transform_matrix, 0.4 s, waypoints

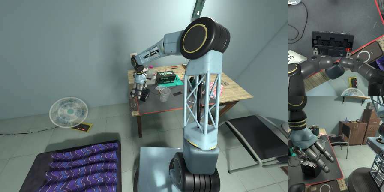R 666 245 867, -6 -10 -99, -92 38 2, 12, tips 0 -19 157, 30 125 157, 0 17 160, -30 125 157. Base. Head 2 48. Camera 19 206 1497, 67 2 -74, 3 -100 0
matrix: -0.376 -0.925 -0.060 0.666 -0.920 0.381 -0.097 0.245 0.113 0.019 -0.993 0.867; gripper: 0.012; thumb: 0.000 -0.019 0.157; index: 0.030 0.125 0.157; middle: 0.000 0.017 0.160; ring: -0.030 0.125 0.157
base: 0.000 0.000 0.000
head: 0.034 0.839

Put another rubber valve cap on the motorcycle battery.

matrix: -0.409 -0.912 -0.029 0.665 -0.913 0.409 0.013 0.247 0.000 0.032 -0.999 0.862; gripper: 0.013
head: 0.035 0.839
